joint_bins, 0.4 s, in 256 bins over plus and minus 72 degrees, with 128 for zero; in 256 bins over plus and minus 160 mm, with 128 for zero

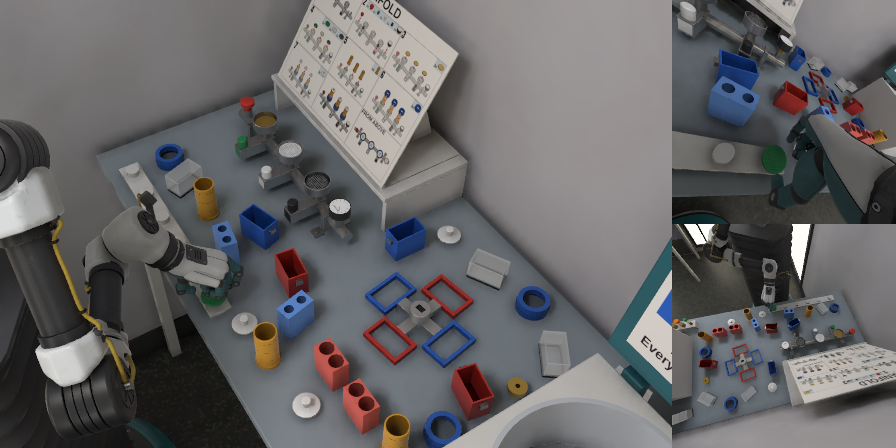R joints -42 17 128 -25 -86 94, 160 -381 44, 0 0 -100, 16 -99 0, 34, tips 15 13 111, 15 81 112, 6 44 74, -10 40 66, -21 39 59. Torso joints 424. Base. Camera -709 -597 1186, 67 -1 -74, -1 -100 0

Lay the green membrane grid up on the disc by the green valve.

130 125 121 126 133 128 92 128 128 128 128 128 128 128 128 128 128 128 128 128 128 128 128 128 128 128
